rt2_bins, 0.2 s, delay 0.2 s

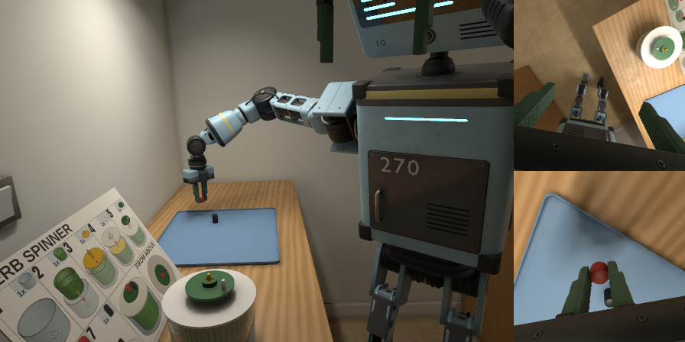R 163 -760 79, 0 0 -100, -99 12 0, 23. L 486 30 530, 1 0 -100, 0 -100 0, 110. Base. Camera 915 214 493, -72 -65 -25, -66 75 -5

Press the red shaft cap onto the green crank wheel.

0 146 152 134 128 128 129 253 128 128 128 128 128 128 0 128 128 128
